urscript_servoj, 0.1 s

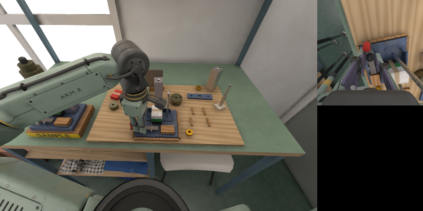R joints -63 103 62 137 -119 -99 -138, 511 -46 66, 1 -1 -100, 86 -52 1, 24. Torso joints 605. Base. Head -17 47. Camera 232 -24 455, 65 -20 -73, -30 -95 0
servoj([-1.1011, 1.7910, 1.0805, 2.3827, -2.0766, -1.7225, -2.4042])
rq_move(205)
set_torso([0.605])
set_base([0.000, 0.000, 0.0000])
set_head([-0.3034, 0.8165])

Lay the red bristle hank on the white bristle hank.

servoj([-1.1014, 1.7948, 1.0713, 2.3762, -2.0855, -1.7284, -2.4017])
rq_move(190)
